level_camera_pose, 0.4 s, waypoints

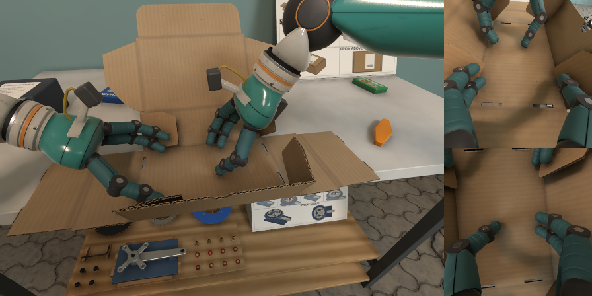R -5 242 288, -48 88 0, -14 -8 99, 51, tips 0 -34 145, 12 33 146, -12 34 146. L -103 234 250, 83 54 14, 17 -1 -98, 114, tips 0 70 144, 12 -65 146, -12 -59 147. Base. Head -8 39. Camera 1045, 0 63 78, 100 0 0
R499561322452588500486492599051t500500500i500500500m500500500 L474559312583554514517499402114t500500500i500500500m500500500 B500500500 E500500

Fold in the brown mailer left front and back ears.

R499564322453588502486491599057t500495502m500501500 L476559313583554514517499402121t500503500i500502501m500490499
